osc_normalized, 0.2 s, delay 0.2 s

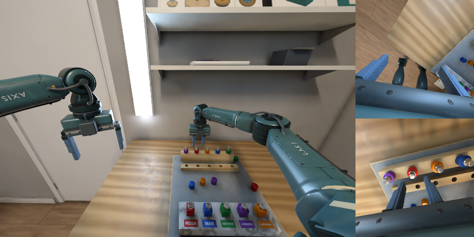R 586 -379 132, 0 0 -100, -42 -91 0, 40. L 492 62 305, 0 0 -100, 0 -100 0, 110. Base. Camera 114 -38 545, 84 -37 -40, -41 -91 0

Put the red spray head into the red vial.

[0.000, 0.000, 0.000, 0.000, 0.000, 0.000, 0.27, 0.000, 0.000, 0.000, 0.000, 0.000, 0.000, -1.00, 0.000, 0.000, 0.000]
